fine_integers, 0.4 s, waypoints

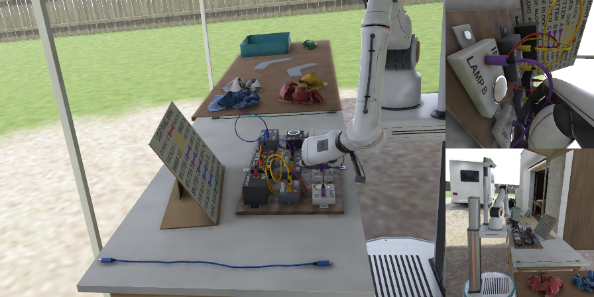R 326 244 52, -7 -77 -63, 100 -9 0, 0, tips 24 53 154, 26 81 157, 9 64 89, -14 61 79, -31 59 72. Base. Camera 337 1661 687, 20 -91 -36, -98 -17 -11
32608,24444,5239,17829,16241,-8450,0,2409,5320,15423,2602,8068,15674,926,6409,8861,-1427,6133,7926,-3119,5946,7170,0,0,0

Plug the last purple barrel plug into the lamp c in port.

32467,24742,5152,17031,15562,-9339,0,2559,6268,15025,2750,7120,15173,928,6412,8854,-1446,6197,7852,-3055,5940,7165,-5,-23,1
